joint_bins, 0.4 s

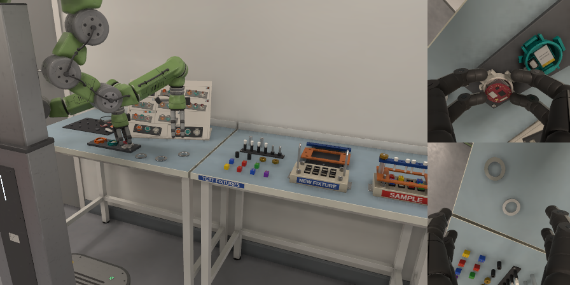R joints 30 -36 76 71 122 145 65, 372 -367 135, 0 0 -100, 89 46 0, 126, tips 18 -74 147, 18 74 147, -18 74 147, -18 -74 147. L joints -46 0 14 92 135 125 51, 364 -90 28, 8 -5 -100, 66 75 2, 28, tips 18 22 131, 18 -22 130, -18 -24 131, -18 23 131. Torso joints 764. Base. Camera -878 -1041 612, 87 35 -36, 38 -92 1

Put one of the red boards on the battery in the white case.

128 128 128 128 128 128 128 255 128 128 128 128 128 128 128 128 128 128 128 128 128 127 126 129 132 121 133 56 128 128 128 128 128 128 128 130 127 128 126 127 128 128 128 128
